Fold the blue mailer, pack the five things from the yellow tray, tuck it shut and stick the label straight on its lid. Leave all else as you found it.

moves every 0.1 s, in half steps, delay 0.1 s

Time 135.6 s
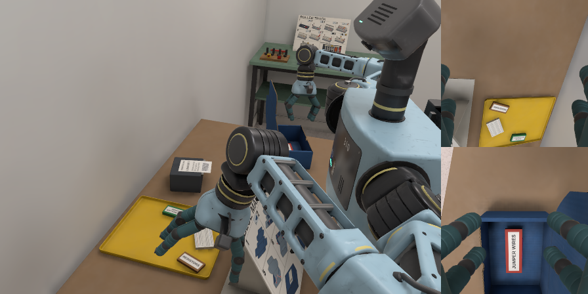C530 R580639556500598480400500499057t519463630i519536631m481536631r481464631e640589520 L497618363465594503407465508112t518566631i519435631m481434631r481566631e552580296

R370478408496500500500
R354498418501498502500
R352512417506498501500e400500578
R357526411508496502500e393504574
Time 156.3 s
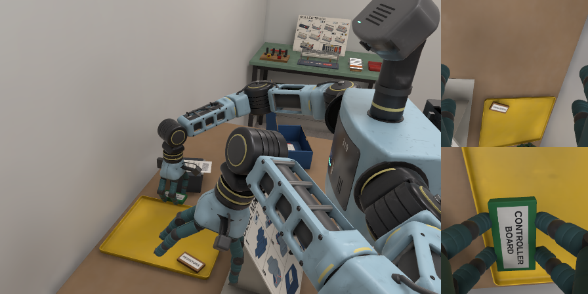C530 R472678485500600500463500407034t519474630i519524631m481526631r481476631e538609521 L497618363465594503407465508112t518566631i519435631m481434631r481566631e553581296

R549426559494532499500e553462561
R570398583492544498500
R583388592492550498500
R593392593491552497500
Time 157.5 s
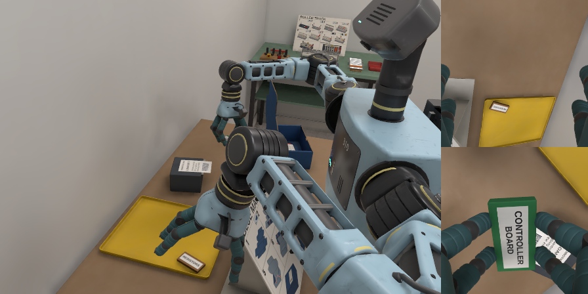C530 R514645518500599487412494453034t519474630i519524631m481526631r481476631e588592545 L497618363465594503407465508112t518566631i519435631m481434631r481566631e553580296

R649456573488552489500
R650460570488548489500
R651462569489544490500
R654468565490536492500e624492427
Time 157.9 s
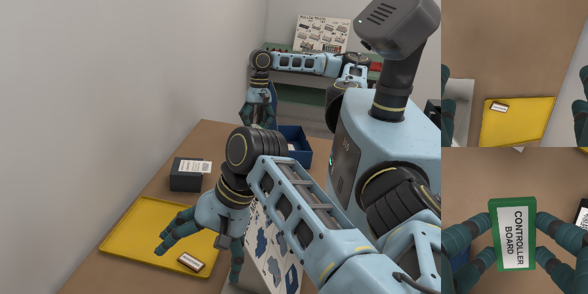C530 R540637532500598481402497483034t519474630i519524631m481526631r481476631e613589540 L497618363465594503407465508112t518566631i519435631m481434631r481566631e552580296

R657476563491528494500e613496420
R658488565492518495500e599500417
R654502570e580506425
R634522587501504497500
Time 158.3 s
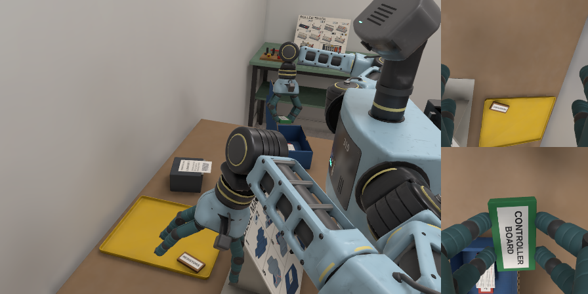C530 R561634541499597476400498497034t519474630i519524631m481526631r481476631e633588528 L497618363465594503407465508112t518566631i519435631m481434631r481566631e552581296

R610540605506500498500
R582560621512500497500
R557572632519500497500
R537584635524500497500
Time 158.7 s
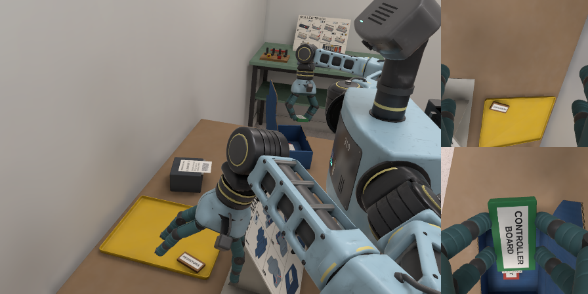C530 R581640559499598478400498499034t519474630i519524631m481526631r481476631e639589521 L497618363465594503407465508112t518566631i519435631m481434631r481566631e552580296

R522594634528500496500e465522539
R509606625529498498500
R496616612531500499500
R486628582526500500500
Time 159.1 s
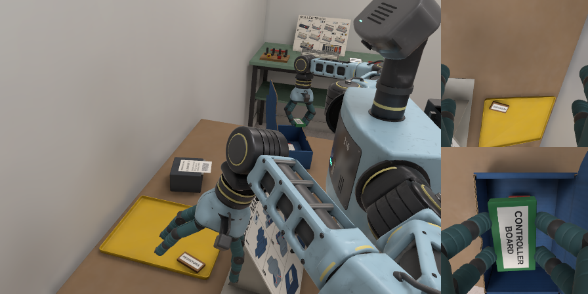C530 R584656580500599490400500499034t519474630i519524631m481526631r481476631e634592526 L497618363465594503407465508112t518566631i519435631m481434631r481566631e552580296

R483634551519500500500
R486626526
R492610510
R497588502
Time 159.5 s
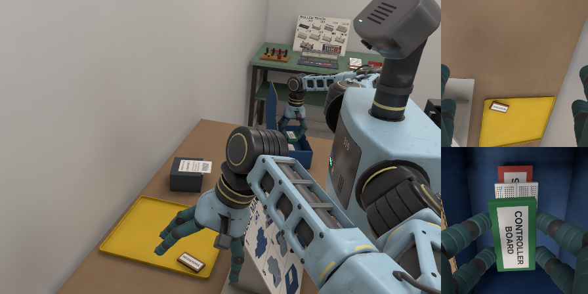C530 R581677589500600498400500499034t519474630i519524631m481526631r481476631e627597532 L497618363465594503407465508112t518566631i519435631m481434631r481566631e552580296

R502568499t500510498i500482494m500482495r500517495e485524507
R502542499t500503500i500494499m500494499r500506499e492516503
Rt500499500i500501500m500501500r500499500
R502506499t500497500i500503500m500503500r500497500
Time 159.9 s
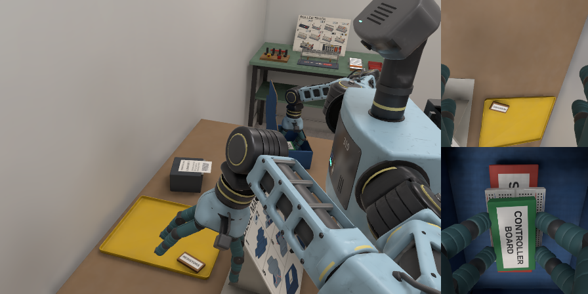C530 R581687589500600499400500499035t519474631i519524631m481526631r481475631e624600534 L497618363465594503407465508112t518566631i519435631m481434631r481566631e552580296

R502502499t500495500i500505500m500505500r500495500
Rt500492500i500509500m500508500r500491500
Rt500495500m500506500r500493500
Ri500505500
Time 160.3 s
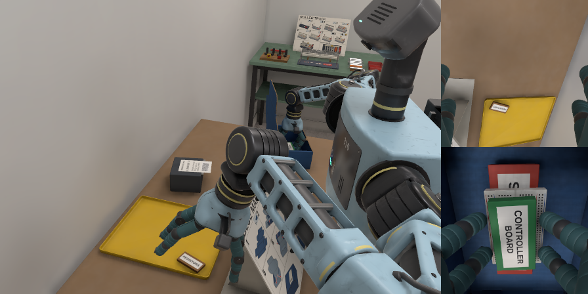C530 R581688589500600500400500499045t519468631i519530631m481531631r481470631e623600534 L497618363465594503407465508112t518566631i519435631m481434631r481566631e552580296

Rm500501500
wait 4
R501498497
R500498496
hold
hold
